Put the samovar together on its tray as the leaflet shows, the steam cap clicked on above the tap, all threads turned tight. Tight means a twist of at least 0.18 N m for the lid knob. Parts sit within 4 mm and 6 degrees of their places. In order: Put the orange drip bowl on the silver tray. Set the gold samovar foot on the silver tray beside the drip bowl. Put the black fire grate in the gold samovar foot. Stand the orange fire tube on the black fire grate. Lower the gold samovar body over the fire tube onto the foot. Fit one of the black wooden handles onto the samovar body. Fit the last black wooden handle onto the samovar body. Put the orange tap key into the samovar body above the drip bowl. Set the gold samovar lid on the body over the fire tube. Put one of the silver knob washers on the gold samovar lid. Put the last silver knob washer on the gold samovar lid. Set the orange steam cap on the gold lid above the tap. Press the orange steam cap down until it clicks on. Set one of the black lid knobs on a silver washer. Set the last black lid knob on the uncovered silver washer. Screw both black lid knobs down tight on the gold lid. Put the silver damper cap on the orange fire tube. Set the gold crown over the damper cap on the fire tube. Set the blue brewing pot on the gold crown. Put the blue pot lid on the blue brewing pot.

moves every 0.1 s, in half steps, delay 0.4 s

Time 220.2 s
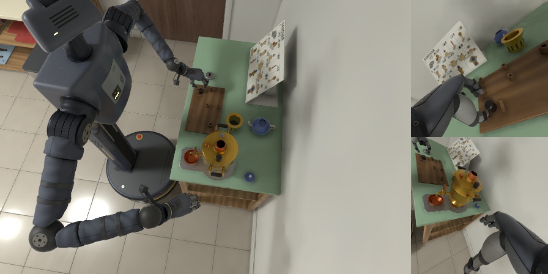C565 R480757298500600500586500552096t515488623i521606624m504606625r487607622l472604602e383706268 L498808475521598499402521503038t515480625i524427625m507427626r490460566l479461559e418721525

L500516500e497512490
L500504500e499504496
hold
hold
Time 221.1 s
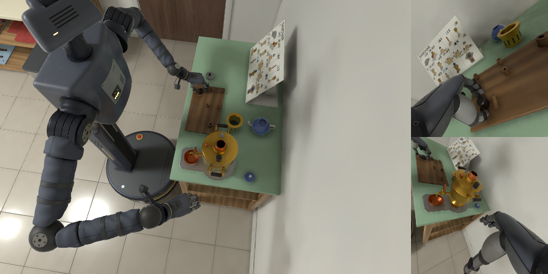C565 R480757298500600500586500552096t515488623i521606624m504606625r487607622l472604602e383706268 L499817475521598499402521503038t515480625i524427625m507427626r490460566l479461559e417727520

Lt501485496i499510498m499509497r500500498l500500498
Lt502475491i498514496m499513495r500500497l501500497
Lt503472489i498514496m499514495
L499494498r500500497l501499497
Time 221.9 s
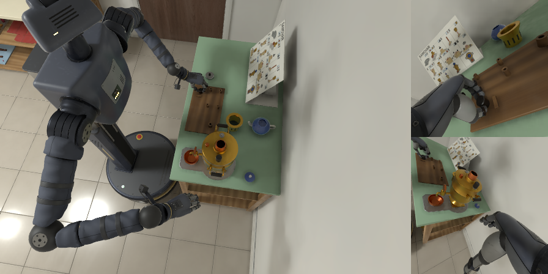C565 R480757298500600500586500552096t515488623i521606624m504606625r487607622l472604602e383706268 L499817475521598499402521503019t515470624i524435625m506436625r490460563l479461557e417727520

L521404424500546500500t502481493i498510497m499509496r500499497l500500498e572436527
L521406422500546500500t502482494i498509497l500499498e569440519
L521412417498546501500m500508497r500499498
L524416412498548501500t502481494r500499499
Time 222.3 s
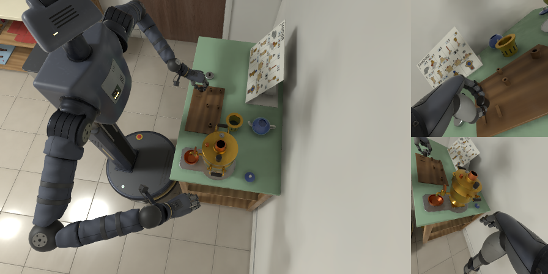C565 R480757298500600500586500552096t515488623i521606624m504606625r487607622l472604602e383706268 L500805469521598497403521513019t515470624i524435625m507436625r490460560l479460554e422719526

L528424405500548500500t502480493i499510497m500509496r500499499l500499499
L530434398500548500500
L532446391498548501500t502479493r500499499
L533452388498546501500t502478493i498511497m499510496r499499499
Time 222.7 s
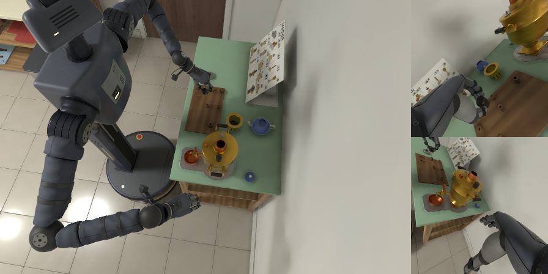C565 R480757298500600500586500552096t515488623i521606624m504606625r487607622l472604602e383706268 L505782449518598490415521549019t515470624i523435625m506436625r490459557l478459552e440706529

L532456386498546501500
L532456384500546500500
L532458384500546500500r500499500
L532458384500546500500
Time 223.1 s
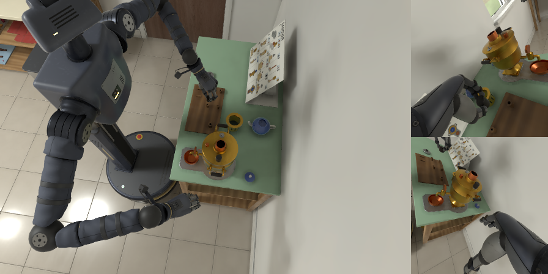C565 R480757298500600500586500552096t515488623i521606624m504606625r487607622l472604602e383706268 L510770430514598485434521572019t515470624i524436625m506436625r490458556l478458551e452708524

L532458386497544499500
L530462391497542499500t502480493i499510497m500509497
L521480417500534500500
L512498448500522500500
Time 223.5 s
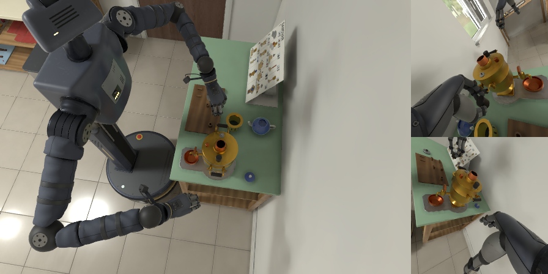C565 R480757298500600500586500552096t515488623i521606624m504606625r487607622l472604602e383706268 L517761405508598481463520591019t515470624i524435625m505436625r490457556l478458551e473712508

L505504477498510501500
L503502495497504499500t502481494i498510497
hold
L500500500
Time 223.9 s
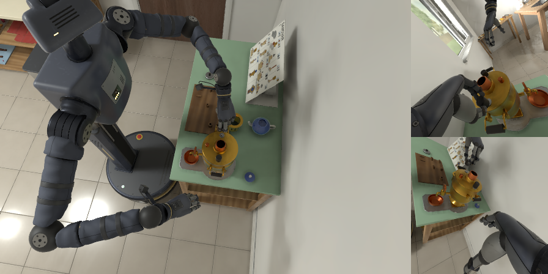C565 R480757298500600500586500552096t515488623i521606624m504606625r487607622l472604602e383706268 L523754382502598480492520598019t515470624i524436625m506436625r490457556l478458551e488713487

hold
hold
hold
hold
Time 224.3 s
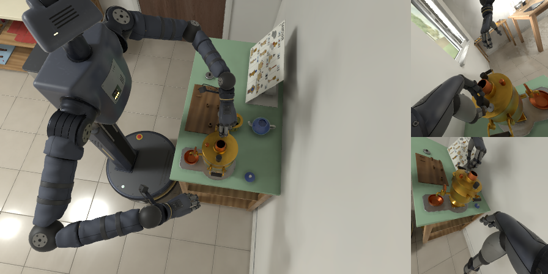C565 R480757298500600500586500552096t515488623i521606624m504606625r487607622l472604602e383706268 L524755379501598479497521598019t515470624i524435625m506436625r490457556l478458551e489714483

hold
hold
L501502497507500502500
L501506497511500503500
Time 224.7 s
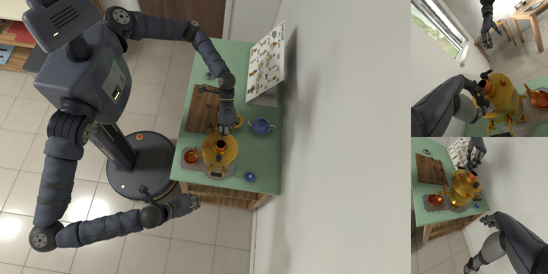C565 R480757298500600500586500552096t515488623i521606624m504606625r487607622l472604602e383706268 L524755379501598479497521598019t515470624i524435625m506436625r490457556l478458551e489714483

L501516497507500502500
L500528500503500501500
L500526500
L501518502
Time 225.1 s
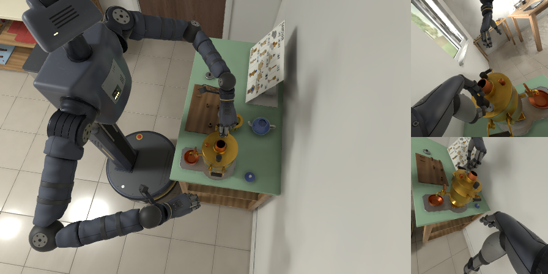C565 R480757298500600500586500552096t515488623i521606624m504606625r487607622l472604602e383706268 L524755379500599483496517598019t515470624i524435625m506436625r490457556l478458551e490713482

L500510500
L500504500
hold
hold
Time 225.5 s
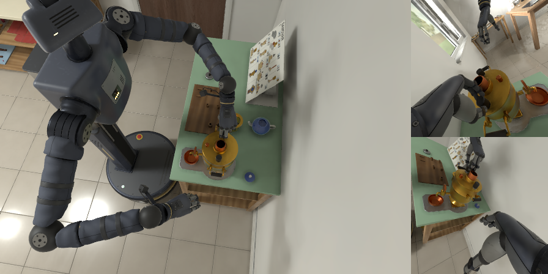C565 R480757298500600500586500552096t515488623i521606624m504606625r487607622l472604602e383706268 L524760379499599484496516599019t515470624i524435625m506436625r490457556l478458551e490714481

hold
Ri501500500r500492501l500499501
Ri502500500m501500500r500462496l502480507
Rm502500500r502437471l505448499
Ri502500500m502500500r502445450l507437472
Rr502472451l505457452
Rr501495472
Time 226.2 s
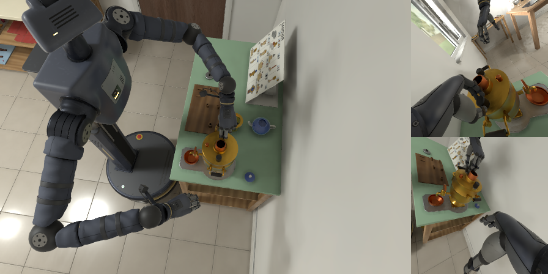C565 R480757298500600500586500552096t515488623i522606624m504606625r488602622l472603603e383706268 L524761379500599484496516599019t515470624i524436625m506436625r490457556l478458551e490715480

Rl500500481
Rr500501497
R511498513502496499500t500508501i500489501m500492500r500500498l501500498
R532494540503486497500t500512501i500485501m500488500
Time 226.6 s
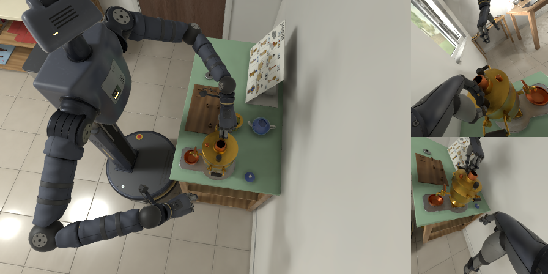C565 R480757298500600500586500552096t515488623i524605624m506606625r489540572l479538571e383706268 L524761379500599484496516599019t515470624i524436625m506436625r490457556l478458551e490715480

R551490565504474494500t500512501i500486500m500488500
R565488582506468492500t500512500i500489500m500488500
R571486588508466491500t500513500i500488500m500488500
R572484590508464491500t500513500i500487500m500488500
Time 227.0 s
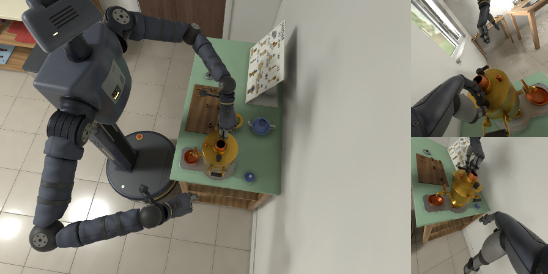C565 R480757299500600501585499553096t515489623i524603625m506605625r490541567l478539561e384707268 L524761379500599484496516599019t515470624i524436625m506436625r490457556l478458551e490715480

R572484590508464493500t500512500i500488500m500488500
R572486590508464493500t500511500i500495500m500488500
R572486590510466492500t500510500i500495500m500490500
R571486588510466492500t500502500i500496500m500495500
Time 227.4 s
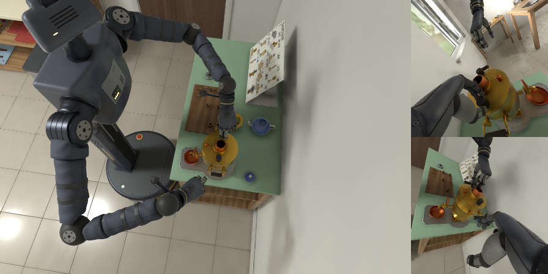C565 R493755315505600506571493570066t515505624i524585625m506589625r490540566l479539560e401721273 L524761379500599484496516599019t515470624i524436625m506436625r490457556l478458551e490715480

R560494575509470495500t500502500m500497500
R542512551505480496500t500501500i500499500l500500499
R521518527503490497500t501509498i499496499m500495498r500500498l500501498
R508510510502496499500t500502500i500499500m500499500r500500499l500500499
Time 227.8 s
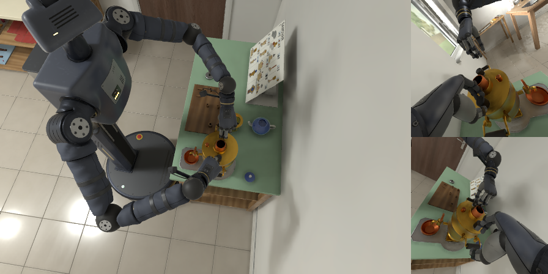C565 R511751338508599515547483587037t515521624i524573625m506573625r490540566l479539560e430729287 L524761379500599484496516599019t515470624i524436625m506436625r490457556l478458551e490715480

R503504501i500501500
Rr500500501l500500501 Lt501482494m501508497
Ri500501500
R500500500
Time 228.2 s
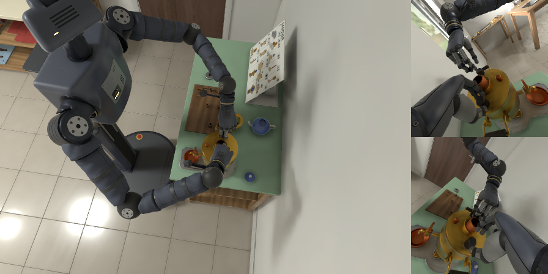C565 R519753348507598519534479592030t515525624i523569625m506569624r490540565l479539559e438730294 L524761379500599484497516599019t515470624i524436625m506436625r490457556l478458551e490715480

hold
hold
R500516500 Lt502481494i498511497
R498530501
